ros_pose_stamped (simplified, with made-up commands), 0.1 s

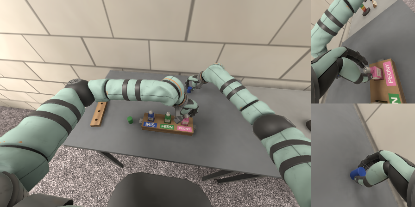R 662 -122 30, 0 1 -100, 81 59 1, 19, tips 13 24 104, 20 56 105, 6 56 104. L 416 -82 100, 0 0 -100, -48 87 0, 23, tips 12 -22 104, 20 -57 105, 5 -57 105. Base. Head 8 45. Camera 133 11 525, 61 10 -78, 14 -99 -2
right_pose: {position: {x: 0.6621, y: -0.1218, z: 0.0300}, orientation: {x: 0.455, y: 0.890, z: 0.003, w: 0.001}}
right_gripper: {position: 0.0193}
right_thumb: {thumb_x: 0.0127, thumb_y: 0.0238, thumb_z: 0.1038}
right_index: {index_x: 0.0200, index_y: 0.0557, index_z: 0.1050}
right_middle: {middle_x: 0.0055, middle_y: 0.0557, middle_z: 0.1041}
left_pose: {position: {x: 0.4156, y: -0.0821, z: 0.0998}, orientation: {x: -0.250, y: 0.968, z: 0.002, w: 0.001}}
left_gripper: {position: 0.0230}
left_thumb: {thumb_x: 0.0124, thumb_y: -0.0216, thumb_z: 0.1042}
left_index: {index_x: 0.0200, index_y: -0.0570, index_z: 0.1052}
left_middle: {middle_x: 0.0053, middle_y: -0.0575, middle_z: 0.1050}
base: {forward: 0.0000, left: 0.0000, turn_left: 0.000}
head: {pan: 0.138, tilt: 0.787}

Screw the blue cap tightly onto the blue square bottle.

right_pose: {position: {x: 0.6614, y: -0.1214, z: 0.0361}, orientation: {x: 0.439, y: 0.898, z: 0.003, w: 0.000}}
right_gripper: {position: 0.0044}
right_thumb: {thumb_x: 0.0137, thumb_y: 0.0337, thumb_z: 0.1019}
right_index: {index_x: 0.0190, index_y: 0.0490, index_z: 0.1034}
right_middle: {middle_x: 0.0055, middle_y: 0.0520, middle_z: 0.1034}
left_pose: {position: {x: 0.4155, y: -0.0807, z: 0.1072}, orientation: {x: -0.250, y: 0.968, z: 0.001, w: 0.001}}
left_gripper: {position: 0.0236}
left_thumb: {thumb_x: 0.0126, thumb_y: -0.0210, thumb_z: 0.1042}
left_index: {index_x: 0.0200, index_y: -0.0571, index_z: 0.1051}
left_middle: {middle_x: 0.0053, middle_y: -0.0580, middle_z: 0.1049}
base: {forward: -0.0001, left: 0.0002, turn_left: 0.000}
